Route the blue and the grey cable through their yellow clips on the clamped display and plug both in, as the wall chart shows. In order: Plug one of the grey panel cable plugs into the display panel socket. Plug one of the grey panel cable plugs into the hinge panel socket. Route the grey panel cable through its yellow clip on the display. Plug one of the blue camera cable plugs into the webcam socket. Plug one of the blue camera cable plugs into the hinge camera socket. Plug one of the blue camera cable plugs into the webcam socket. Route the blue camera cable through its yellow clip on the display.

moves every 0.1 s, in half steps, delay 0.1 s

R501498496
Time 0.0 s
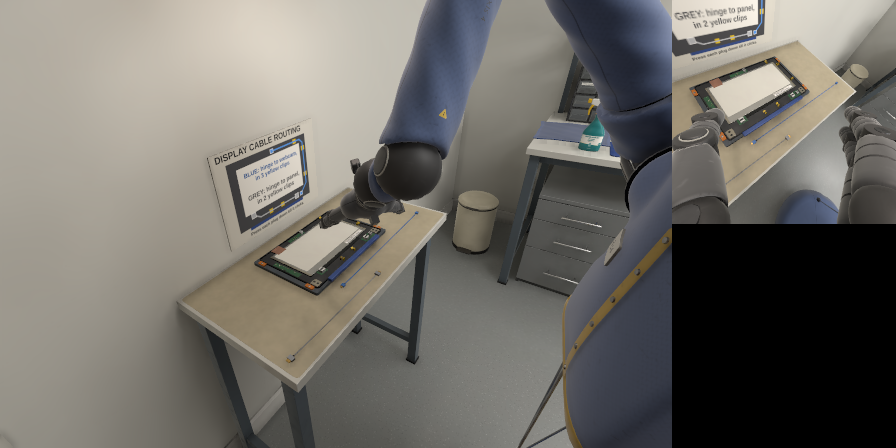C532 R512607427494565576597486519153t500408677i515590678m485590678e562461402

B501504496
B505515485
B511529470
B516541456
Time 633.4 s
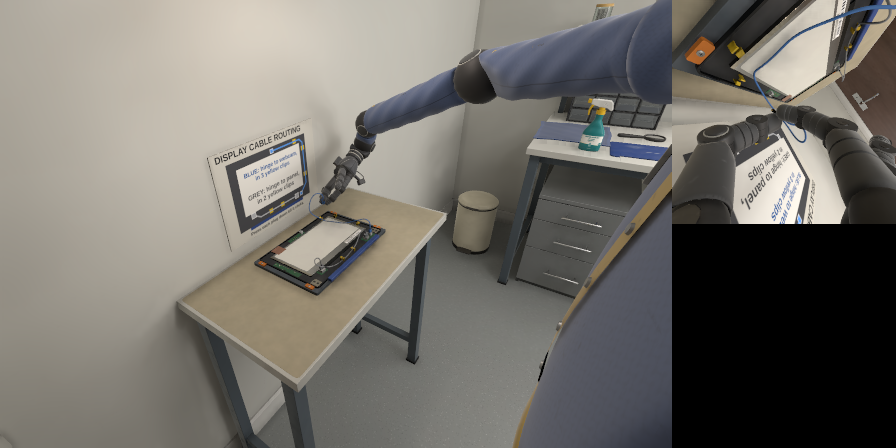C532 R488639513443547433541446427053t500486672i515500670m485622659e585541468

R549460530504512495500
R554466527504512495500
R559468525501512496500
R562472522501512496500
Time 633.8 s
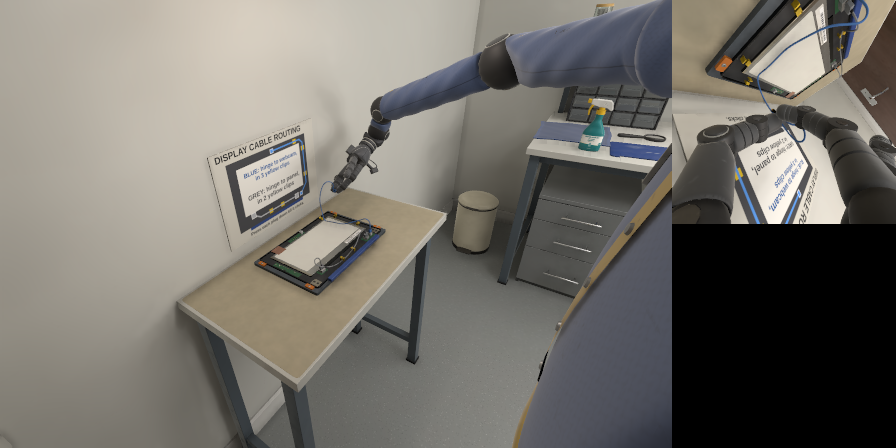C532 R498632520439551440532447422053t500486672i515500670m485622659e601534472

R569478522502514494500
R574482520502514494500
R574484518501514496500
R576484519501514496500
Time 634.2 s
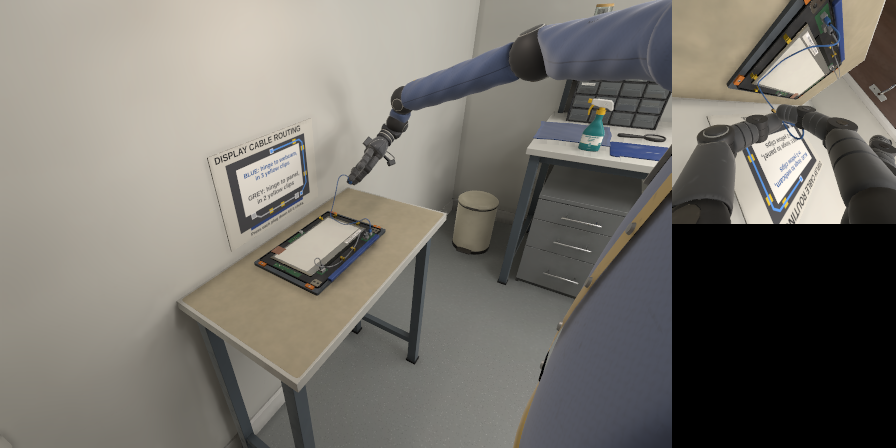C532 R513628526435554447522447418053t500486672i515500670m485622659e619531473

R576484519502514494500
R574484518504514495500
R574488514504516495500
R576490508501516496500
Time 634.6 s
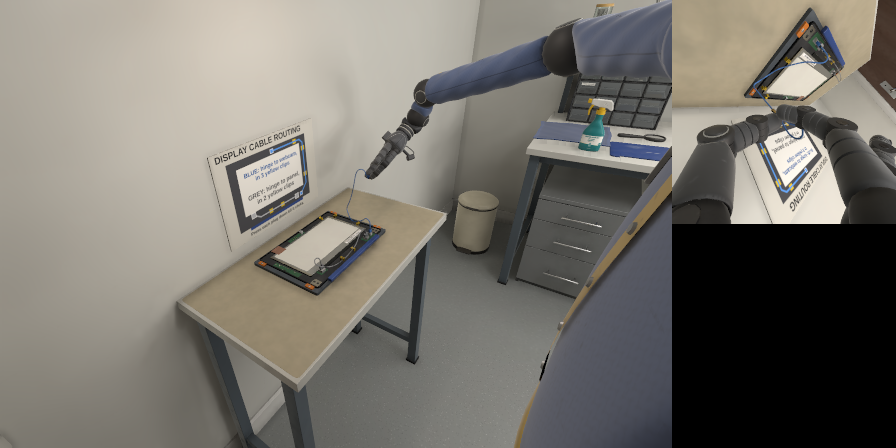C532 R531626531431558456510448415053t500486672i515500670m485622659e642528471

R577494500501514496500
R578498494502514494500
R578500487502516494500
R577502485501516496500
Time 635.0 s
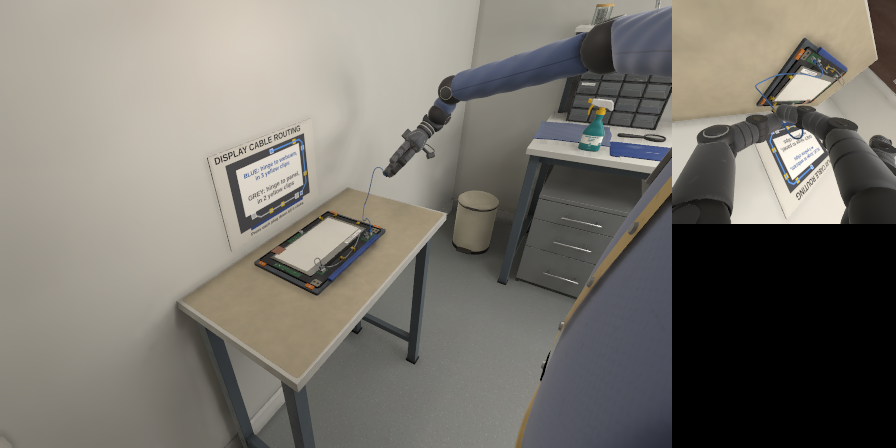C532 R545626531429561464500449414053t500486672i515500670m485622659e657528468

R578506481501514496500
R577506483504514495500
R577504485504514495500
R577506483502514494500
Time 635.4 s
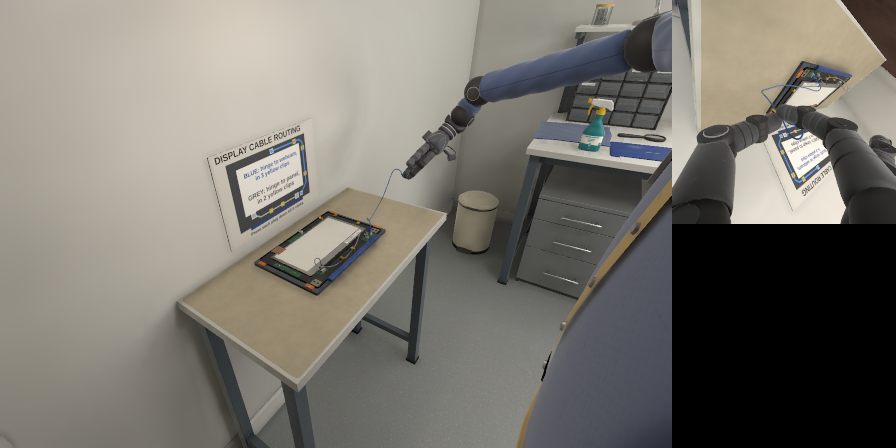C532 R561627528428564473489451413053t500486672i515500670m485622659e676527461

R574504481501514496500
R575506478501514496500
R568508473503512497500
R562512468503510497500
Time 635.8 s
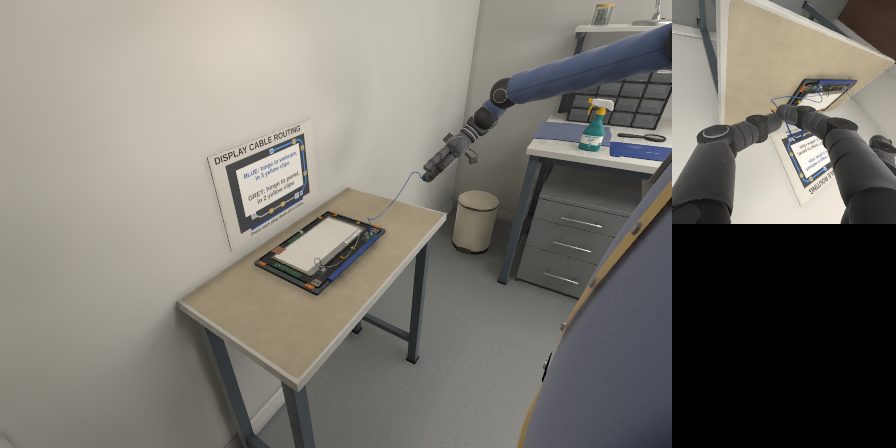C532 R577629525428567482479453414053t500486672i515500670m485622659e692524452

R556516461501510498500
R553518458501508498500
R550518455501506498500
R548518454501506498500
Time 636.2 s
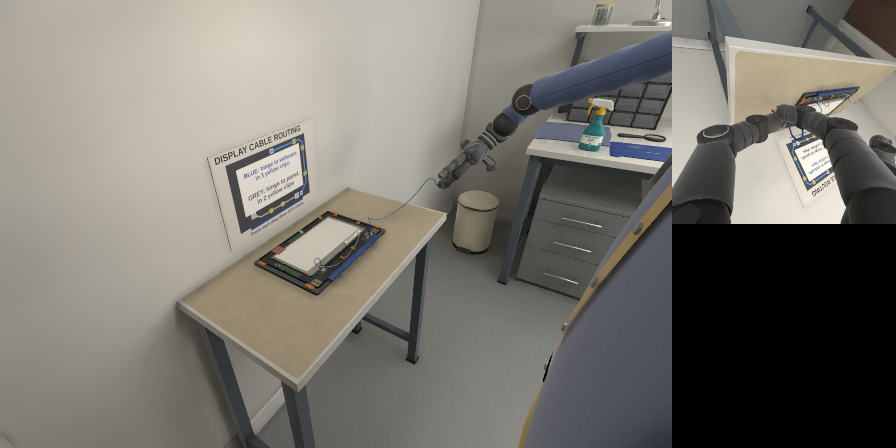C532 R588633517428568487472455415053t500486672i515500670m485622659e704520445

R546518453501506498500
R548520452501506498500
R547520452501506498500
R548520454501506498500
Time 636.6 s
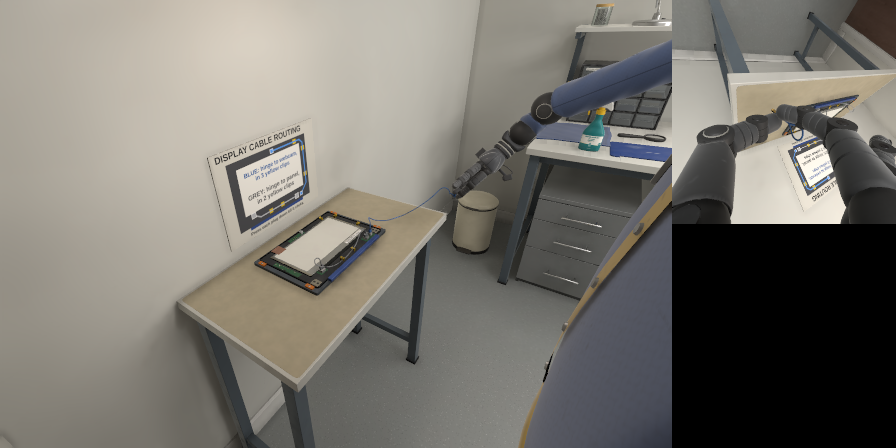C532 R598638508429570491468456416053t500486672i515500670m485622659e712516438

R546520453501506498500
R545520455501506498500
R530510471
hold
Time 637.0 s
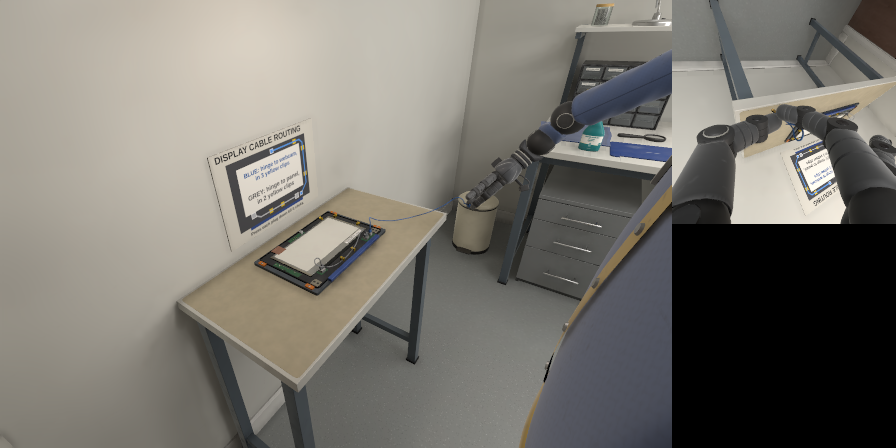C532 R608643499430571494463457418053t500486672i515500670m485622659e718511432

hold
hold
hold
hold
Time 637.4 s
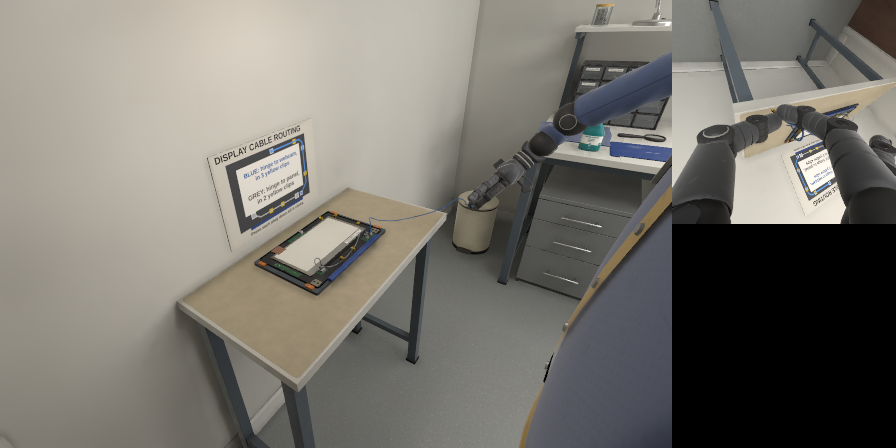C532 R608643499429571494463457418053t500486672i515500670m485622659e719510431

R498496499
hold
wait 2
R519502495
R537506493
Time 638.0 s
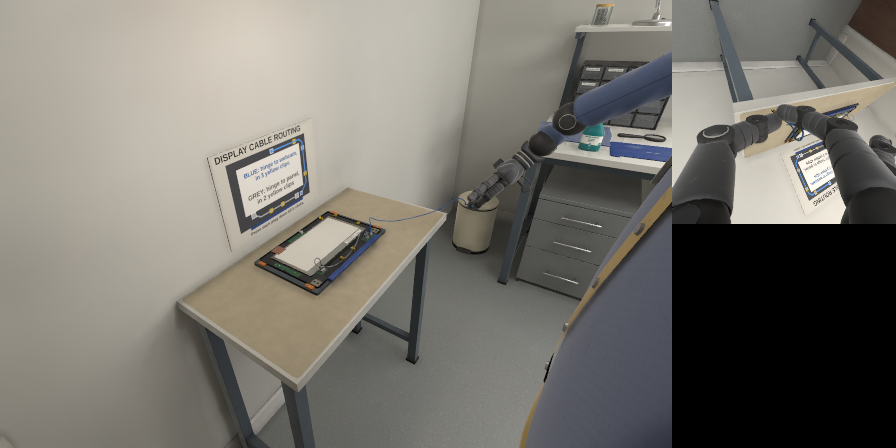C532 R608643500429571494463457418053t500486672i515500670m485622659e719511431

R546508492e513502490
R544508491
R543510493
R545510494
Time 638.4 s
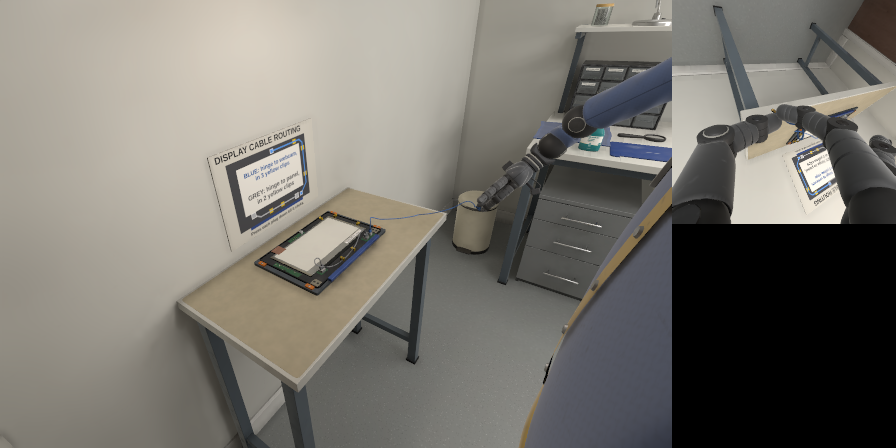C532 R616645499429571494463457418053t500486672i515500670m485622659e721510429

R543510493
R543508493
R526502493
R510498495
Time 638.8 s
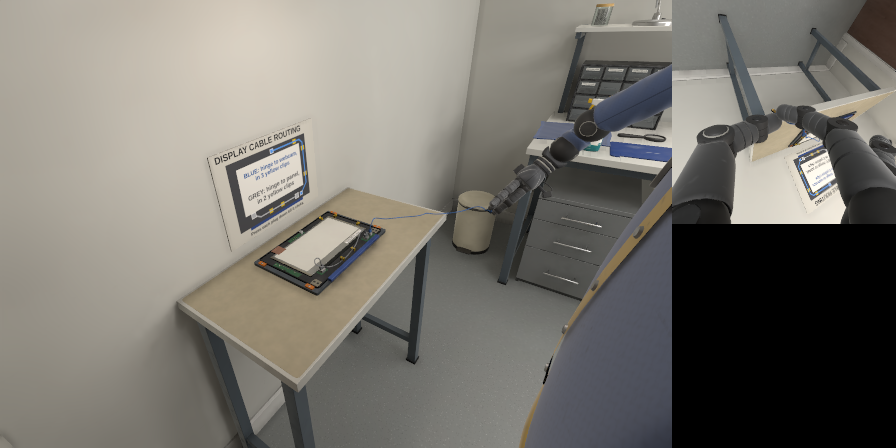C532 R625648498429571494463457418053t500486672i515500670m485622659e723508427

hold
hold
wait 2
R499496497
R497512497
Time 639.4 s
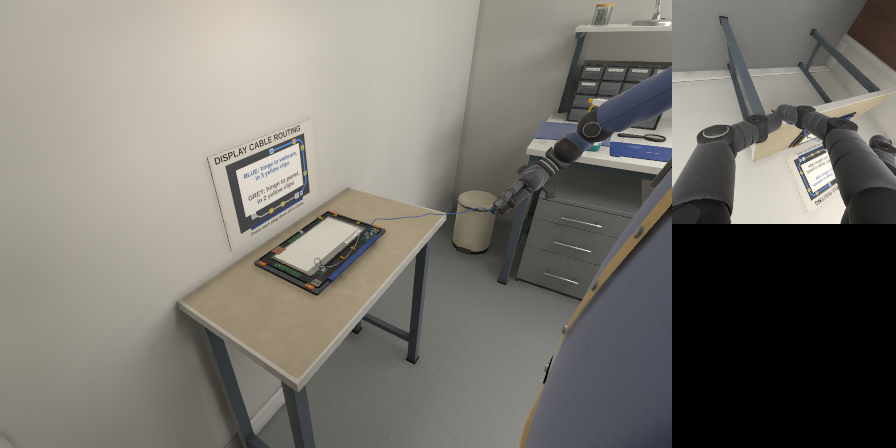C532 R627648497429571494463457418053t500486672i515500670m485622659e723508426

R494538498501500503500
R494560500
R496568500501502503500
R490568498501502503500
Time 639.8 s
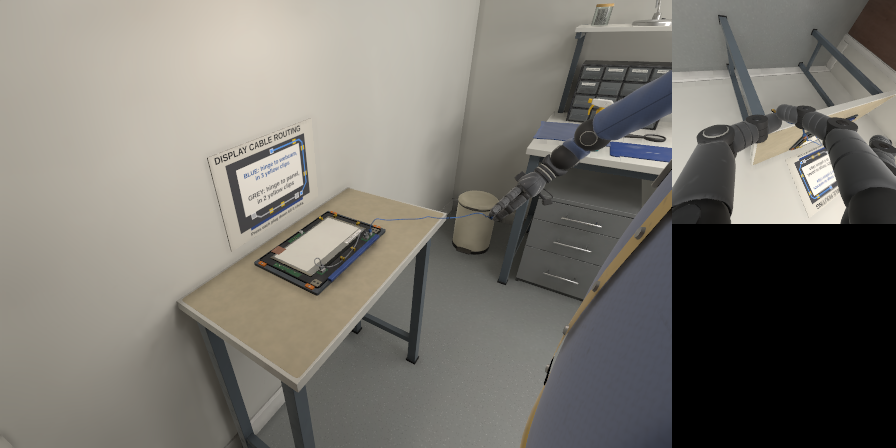C532 R626655498429570494464456417053t500486672i515500670m485622659e720511430

R489566496500500504500
R485564494500500504500
R480562497500502506500
R476564495500502506500e448554540
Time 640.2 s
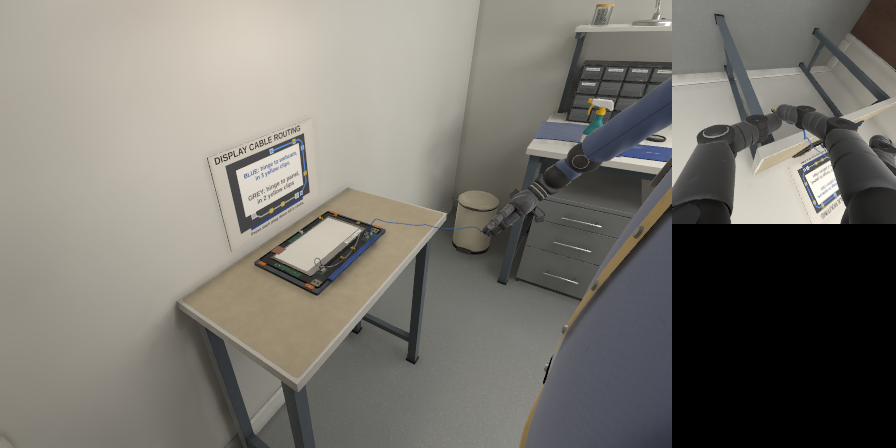C532 R623672498426567494466455418053t500486672i515500670m485622659e710522439

R474562494501502509500e444558540
R470558495501500509500
R466558493501500509500
R462554492501502509500
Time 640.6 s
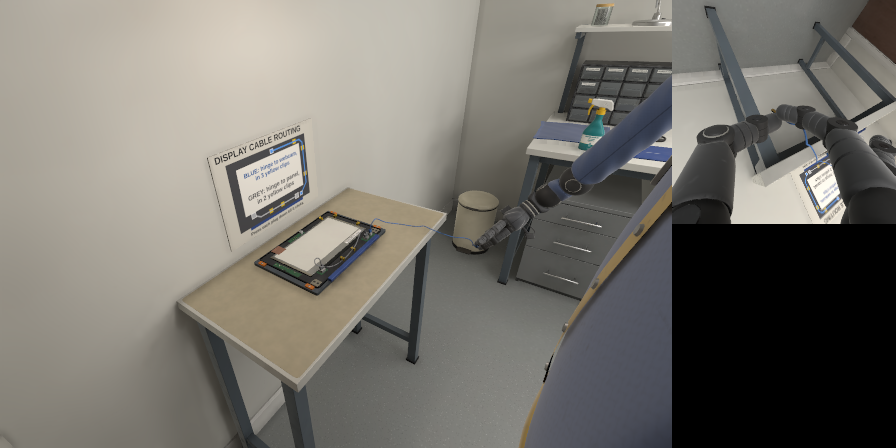C532 R618684498423563493468452418053t500486672i515500670m485622659e702530445

R459550490501502509500
R456544492502502507500
R455540493502502507500
R457532494500502506500
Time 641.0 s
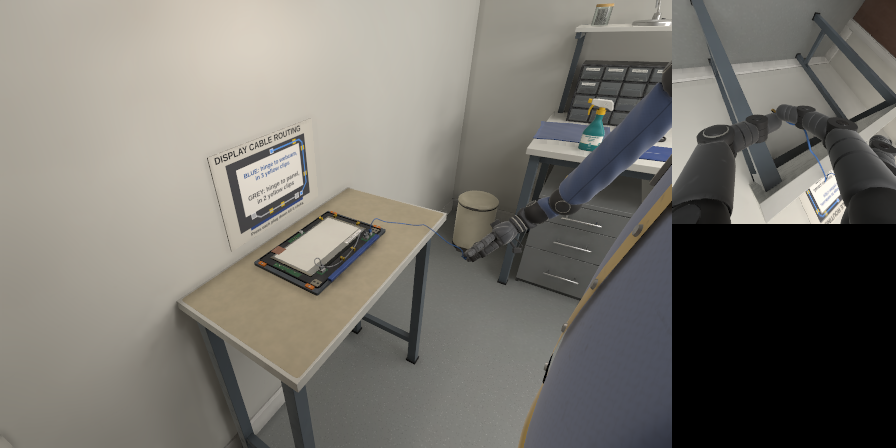C532 R608696497419558494471450418053t500486672i515500670m485622659e691545449

R457528494500500504500
R459522495500500504500
R460520493
R468514494501502503500
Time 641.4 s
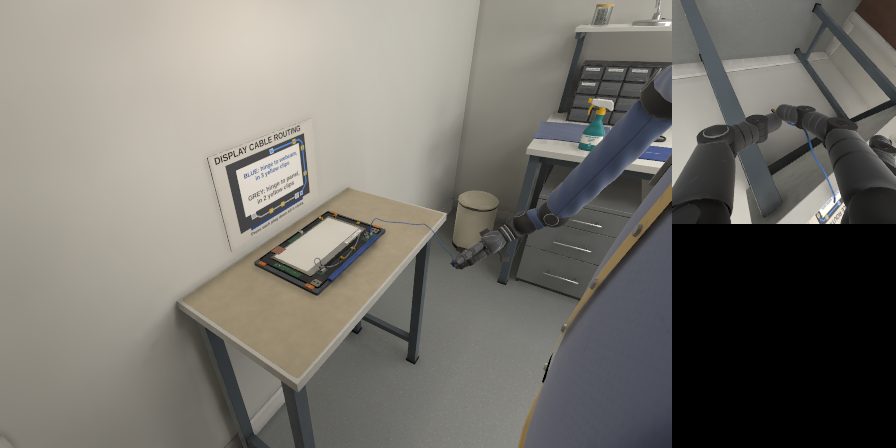C532 R600702496417555493473449418053t500486672i515500670m485622659e686552450

hold
R497498497
R501496498
hold
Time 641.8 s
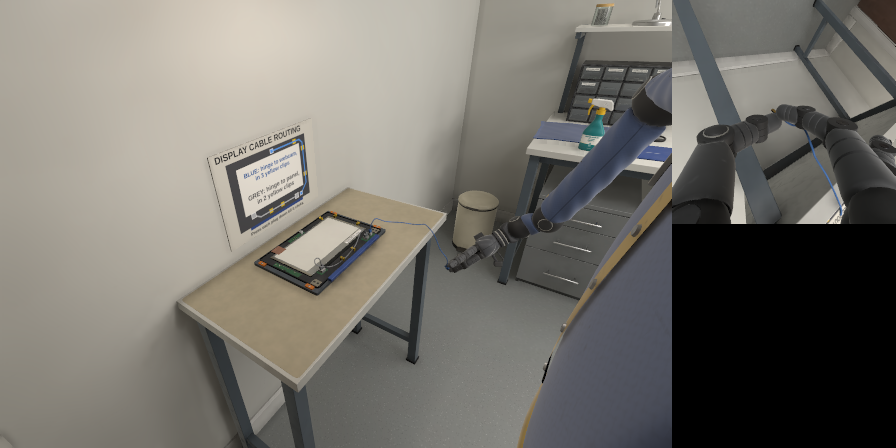C532 R596704496416554494473449418053t500486672i515500670m485622659e684555450

hold
hold
Rt500474505i500493495
Rt500475504i500491492
Rt500474504i500490491
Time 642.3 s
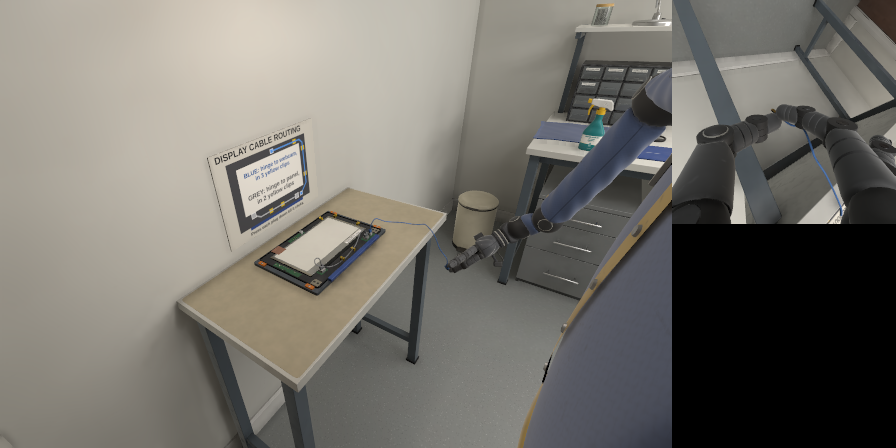C532 R596704496416554494473449418056t500482673i515498669m485622659e684555450

Rt500477500i500499499
Rt500481499i500503503
Rt500492499i500505505
Rt500502500i500504504
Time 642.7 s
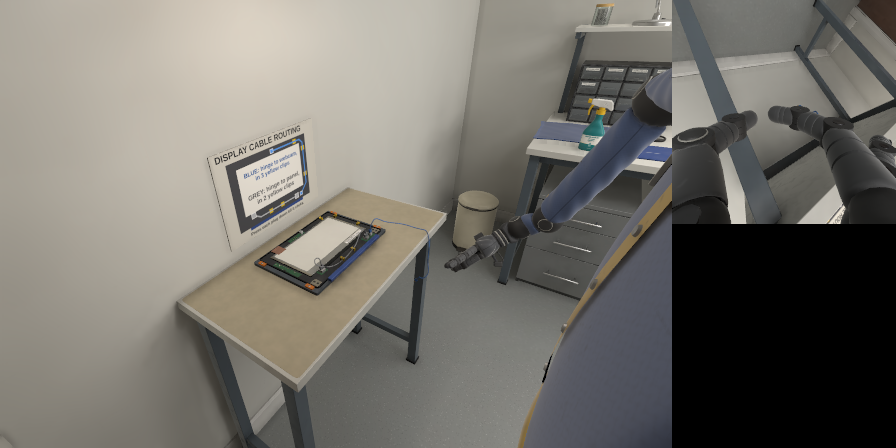C532 R596704496416554494473449418085t500449676i515492663m485622659e684555450

Rt500507501i500503502
hold
hold
Rt500502500
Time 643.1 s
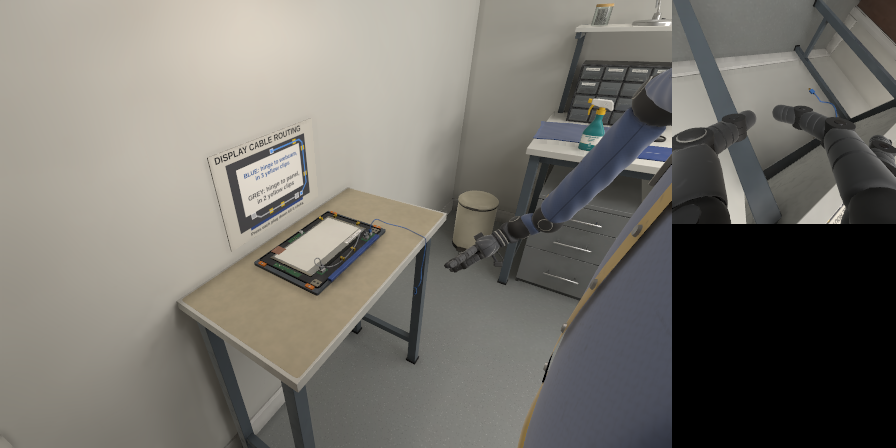C532 R596704496416554494473449418085t500452677i515496667m485622659e684555450

hold
hold
hold
hold
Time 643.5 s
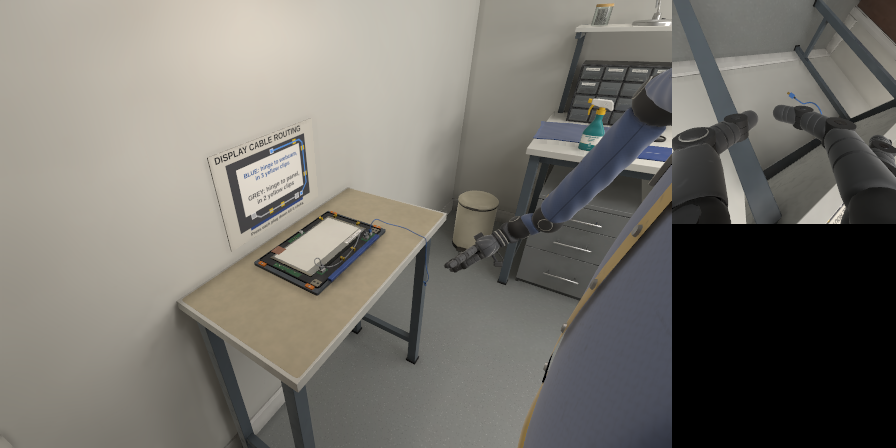C532 R596704496416554494473449418083t500454677i515496667m485622659e684555450

hold
hold
hold
hold
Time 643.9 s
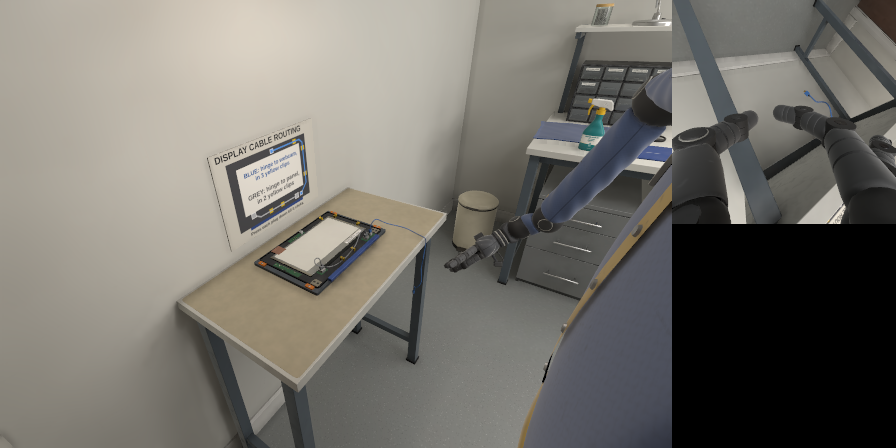C532 R596704496416554494473449418083t500454677i515496667m485622659e684555450

hold
hold
hold
hold
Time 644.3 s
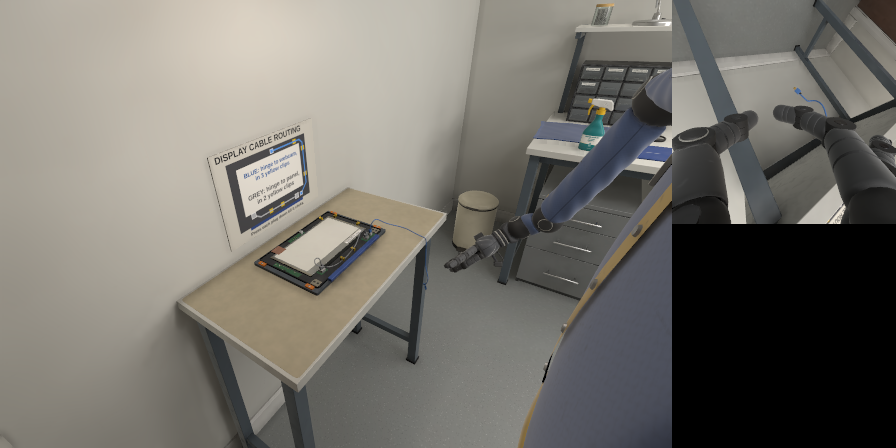C532 R596704496416554494473449418083t500454677i515496667m485622659e684555450

hold
hold
hold
hold
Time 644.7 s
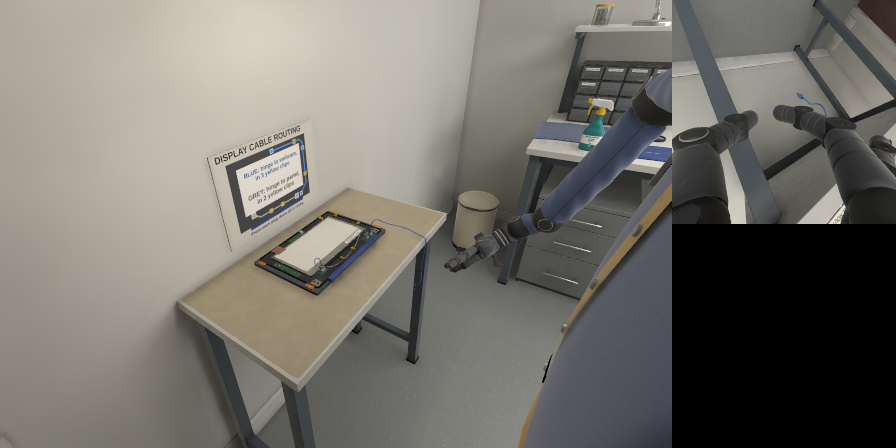C532 R596704496416554494473449418083t500454677i515496667m485622659e684555450

hold
hold
hold
hold
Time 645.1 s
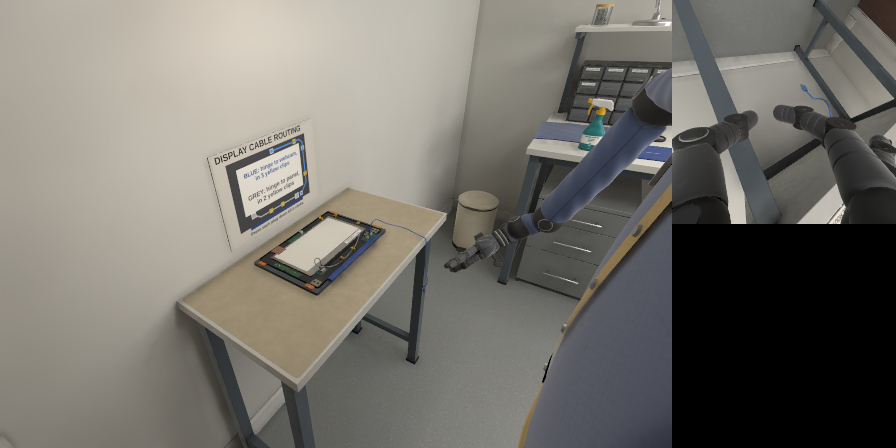C532 R596704496416554494473449418083t500454677i515496667m485622659e684555450

hold
hold
hold
hold
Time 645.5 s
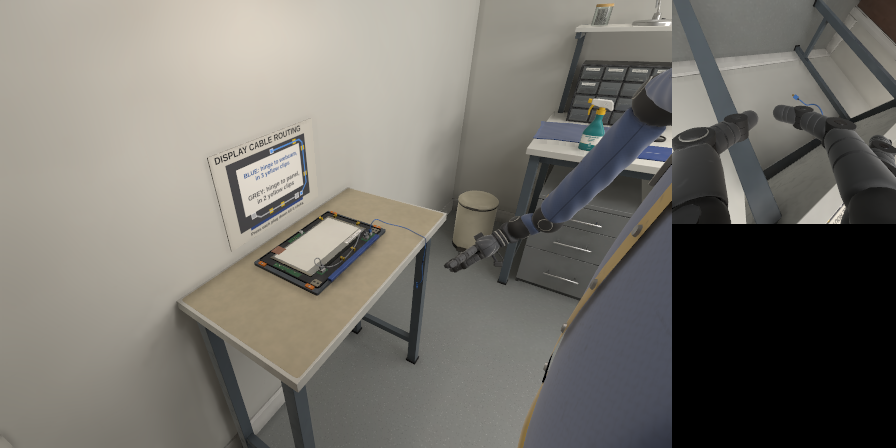C532 R596704496416554494473449418083t500454677i515496667m485622659e684555450

hold
hold
hold
hold
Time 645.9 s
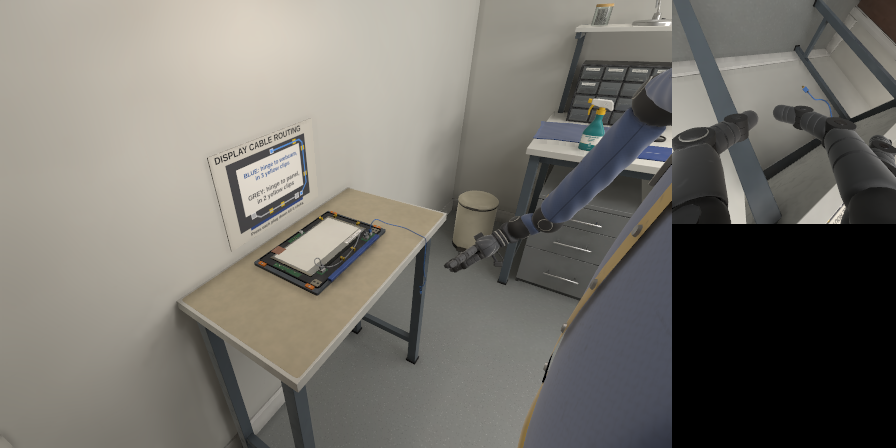C532 R596704496416554494473449418083t500454677i515496667m485622659e684555450

hold
hold
hold
hold
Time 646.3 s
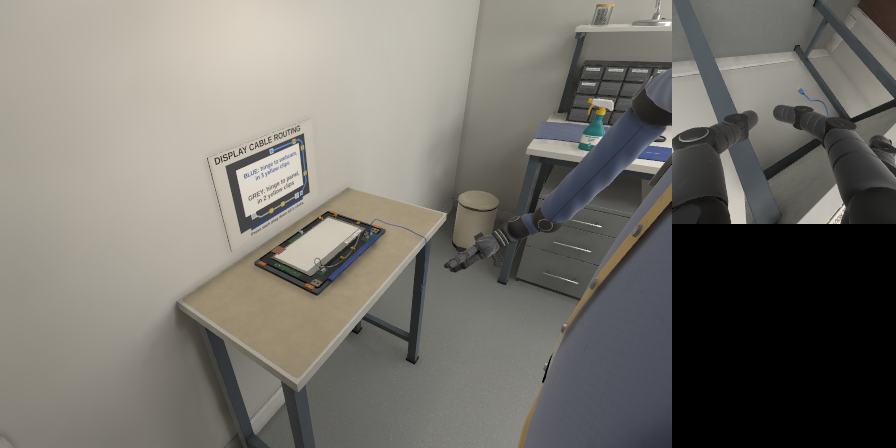C532 R596704496416554494473449418083t500454677i515496667m485622659e684555450

hold
hold
hold
R503498482501514503500
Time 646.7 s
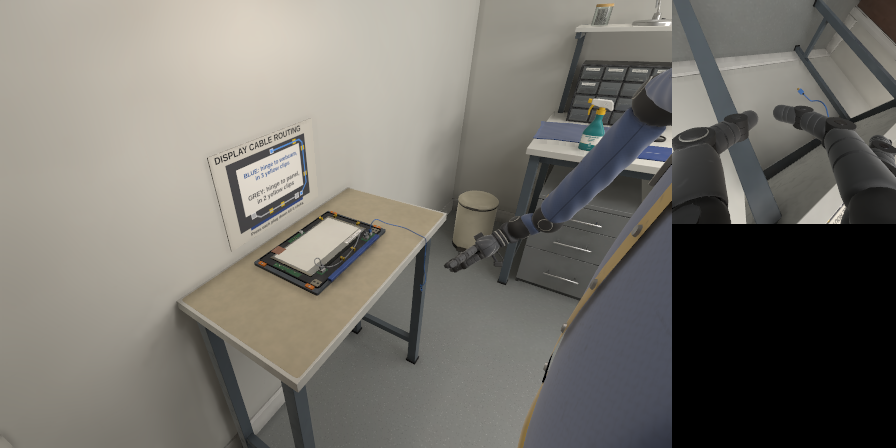C532 R596704496416554494473449418083t500454677i515496667m485622659e684555450

R506500464502528505500
R509500454503534508500
R507498455503534508500
R503500458503536508500
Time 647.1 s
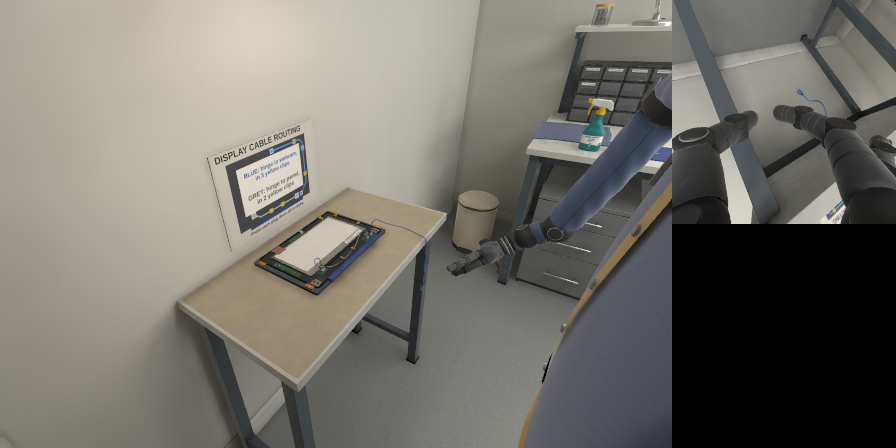C532 R597705491415552507462449423083t500454677i515496667m485622659e689555447

R500502461503536508500
R493502463503536508500e499534487
R490502464503536508500e492538488
R486502465505536508500
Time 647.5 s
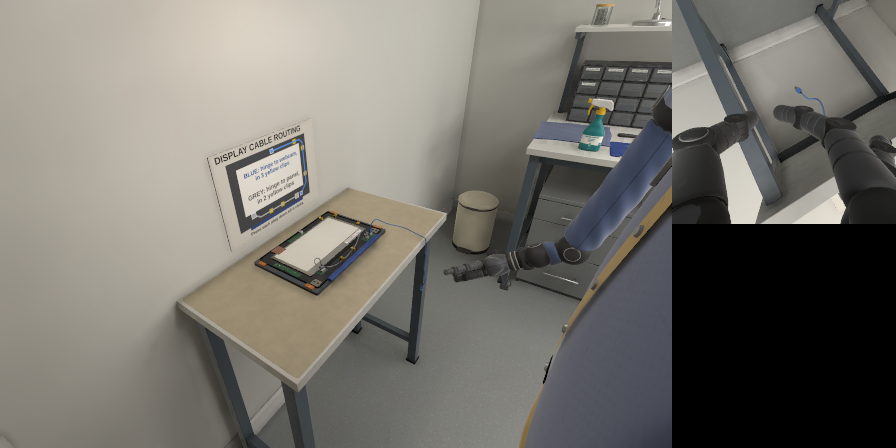C532 R597705484417548530446449433083t500454677i515496667m485622659e692558444

R485504466505536508500
R483504466503536508500
R483502466503536508500
R483502468505536508500
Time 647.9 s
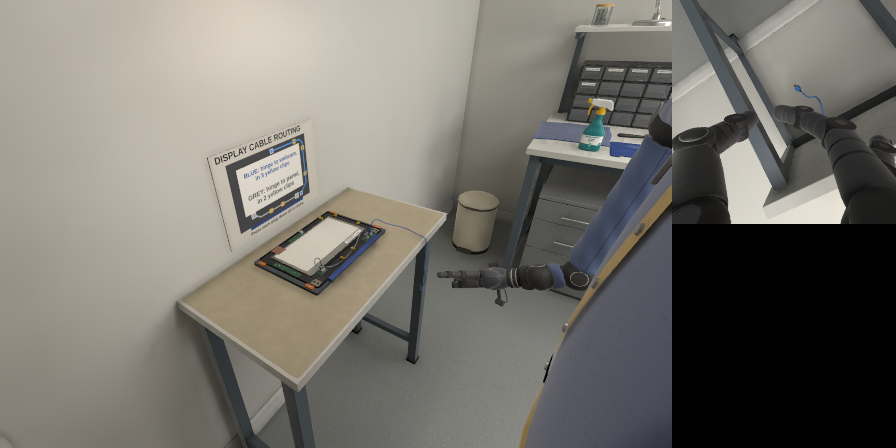C532 R594706478425543551434447447083t500454677i515496667m485622659e691567441

R483504468505536508500
R482504469505536508500e471572476
R479506471503536508500e464574476
R474506477503536508500e462578470
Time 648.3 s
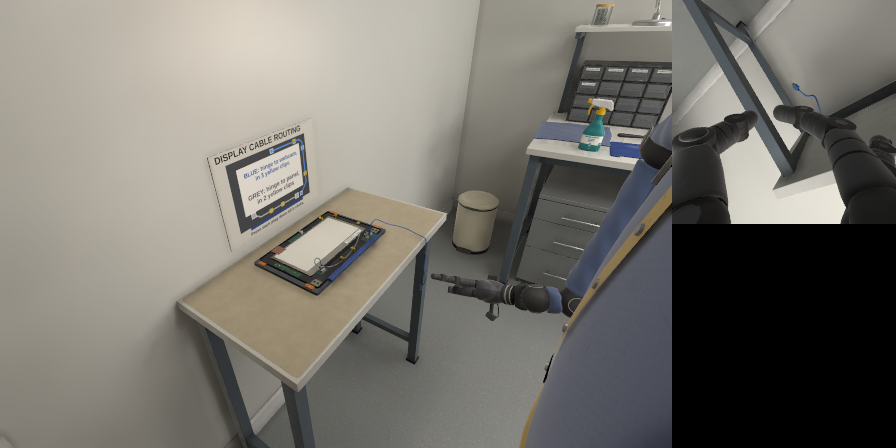C532 R591707472438538569426444463083t500454677i515496667m485622659e687579437

R473508485506536507500e469584458
R473510492506536507500e473588447
R472512495506536507500e473590438
R470512501504536506500e468590434
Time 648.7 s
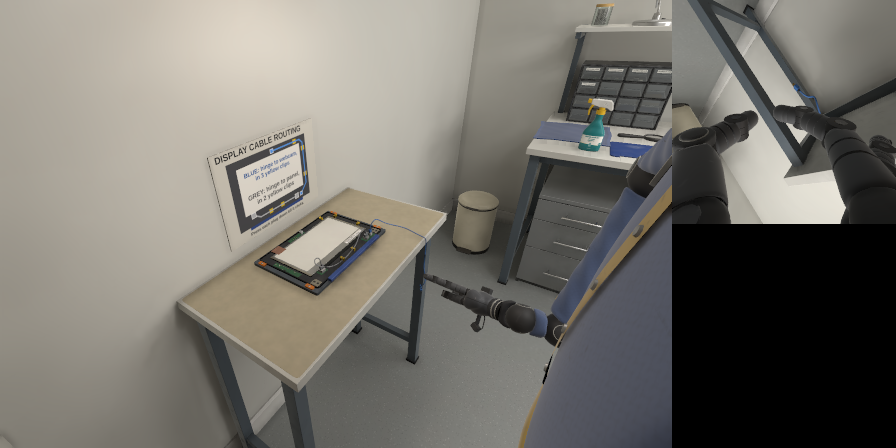C532 R587709470455533583422441481083t500454677i515496667m485622659e681595429

R468512500504538506500e463592430
R467512502504538506500e456592425
R467512502505536508500e450592418
R466512504505536508500e454596398
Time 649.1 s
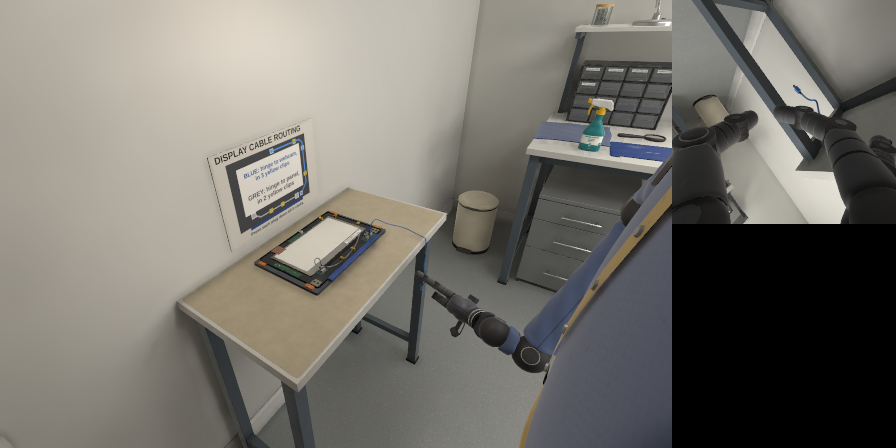C532 R581712470476530592422438500083t500454677i515496667m485622659e674612415

R466512504504536506500e451600378
R469510503504536506500e442598368
R473508503504534506500e430586376
R483506500503522503500e448556418
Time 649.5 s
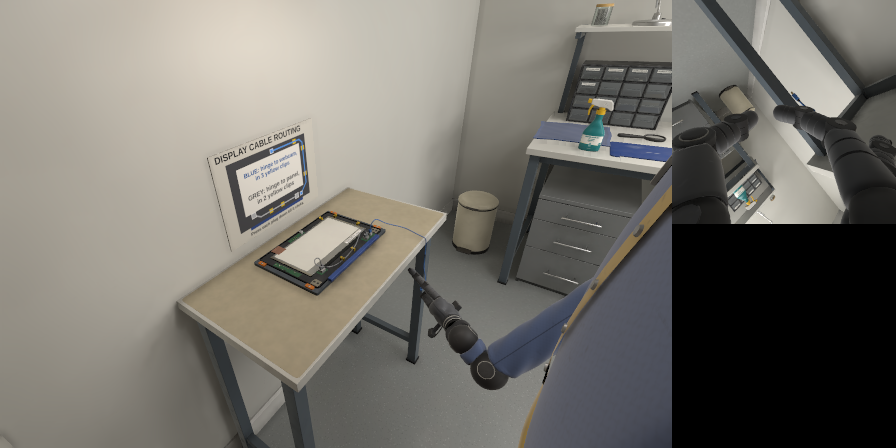C532 R575715472498527596428433517083t500454677i515496667m485622659e664632392

hold
R499498502
hold
hold
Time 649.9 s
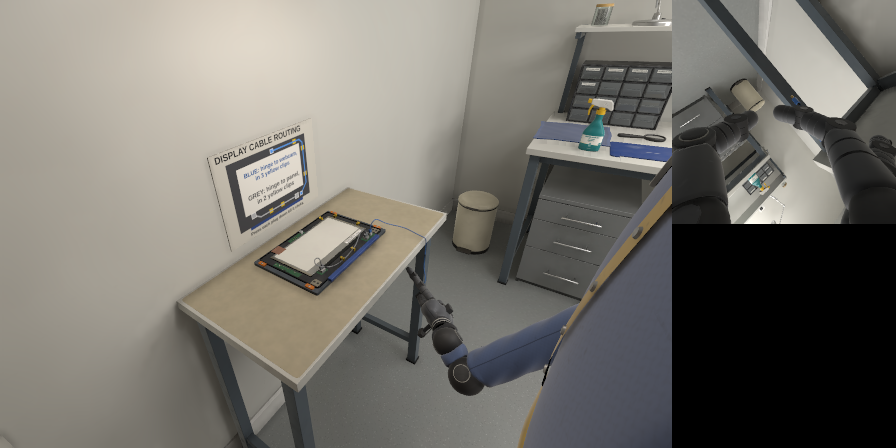C532 R574717472507526596431432524083t500454677i515496667m485622659e658639382

hold
hold
hold
hold
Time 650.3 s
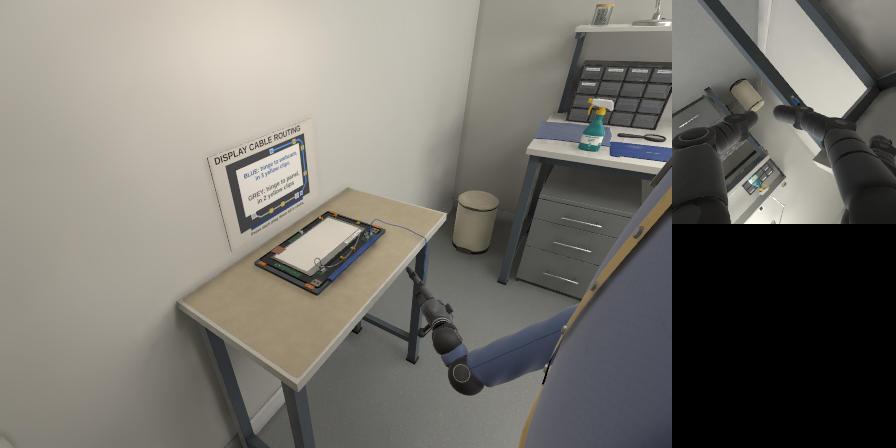C532 R574716472507526596431432523083t500454677i515496667m485622659e658639382

R498496499
hold
hold
hold
R485496501501498496500e491508486
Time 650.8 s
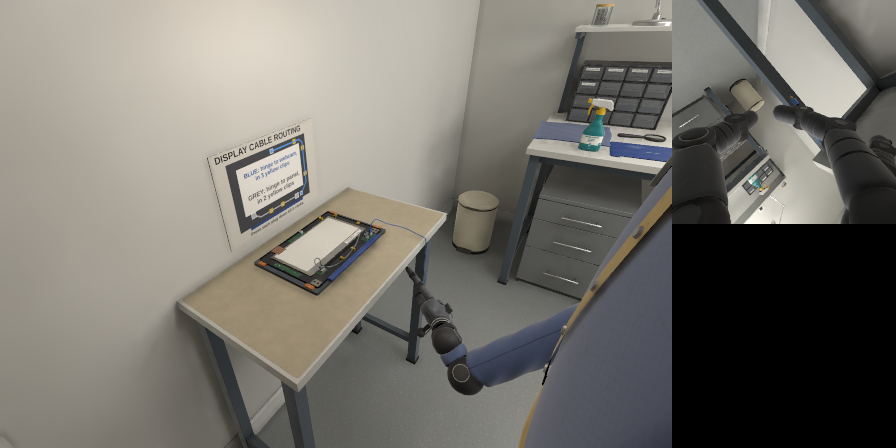C532 R573716472507526596431432523083t500454677i515496667m485622659e658639382

R468494505501496492500e480516473
R457492505502494490500e477518465
R462492505502492490500e478516468
R470494506504494491500e483512476
